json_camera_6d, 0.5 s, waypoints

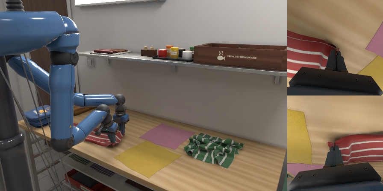R -184 269 1404, 17 82 54, -93 -5 37, 3. L -141 237 1528, 4 94 33, 92 9 -38, 6. Base. Camera 724, -2 -95 -30
{"right": {"position": [-0.184, 0.269, 1.404], "rotation": [-0.335, 0.566, -0.753, -0.926, -0.051, 0.374], "gripper": 0.003}, "left": {"position": [-0.141, 0.237, 1.528], "rotation": [0.387, -0.323, 0.863, 0.921, 0.090, -0.380], "gripper": 0.006}, "base": [0.000, 0.000, 0.000]}

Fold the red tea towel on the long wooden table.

{"right": {"position": [-0.212, 0.211, 1.398], "rotation": [-0.363, 0.621, -0.695, -0.886, 0.002, 0.464], "gripper": 0.001}, "left": {"position": [-0.152, 0.180, 1.512], "rotation": [0.426, -0.264, 0.865, 0.898, 0.007, -0.440], "gripper": 0.004}, "base": [0.000, 0.000, 0.000]}
